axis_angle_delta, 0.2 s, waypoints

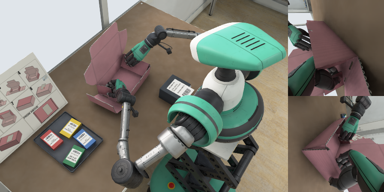R 551 -68 57, 58 10 -81, -14 99 2, 33, tips 16 23 124, 21 71 126, 4 71 126, -12 71 121, -28 73 109. L 522 149 27, 76 23 -61, -18 97 13, 0, tips 14 -37 124, 17 -50 125, 5 -49 123, -12 -46 121, -28 -49 109. Base. Camera -107 746 1164, 34 -49 -80, -80 -60 3

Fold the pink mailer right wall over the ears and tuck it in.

right position: -0.6 0.0 1.4; rotation: -0.15 0.99 0.00 9.2; gripper: 3.2; thumb: 0.0 0.0 0.0; index: 0.0 -0.2 -0.1; middle: 0.0 0.0 0.0; ring: 0.0 0.0 0.0; little: 0.0 0.0 0.0
left position: 0.1 0.0 -0.2; rotation: 0.70 -0.14 0.70 0.1; thumb: 0.2 -1.6 -0.6; index: 0.3 1.6 -0.7; middle: 0.0 0.1 0.0; ring: 0.0 0.2 -0.1; little: 0.0 -0.1 0.0
base: 0.0 0.0 0.0
